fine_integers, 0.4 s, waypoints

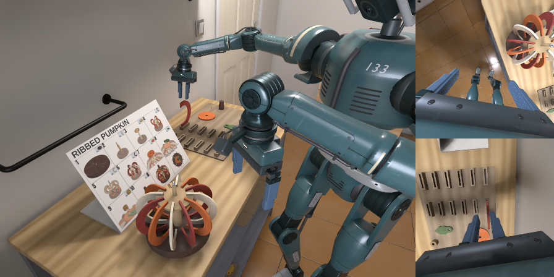R 352 -683 187, 12 10 -99, 72 -69 2, 24. L 477 109 327, 0 0 -100, 0 -100 0, 110. Base. Camera 734 462 719, -34 -77 -54, -91 41 -1
35175,-68309,18747,-28401,-12219,-2369,2360,47661,10945,32673,31412,1,3,11000,0,0,0

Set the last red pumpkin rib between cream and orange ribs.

34743,-69886,18563,-29087,-10039,-2290,2360,47667,10947,32669,31414,2,-1,11000,2,-5,1
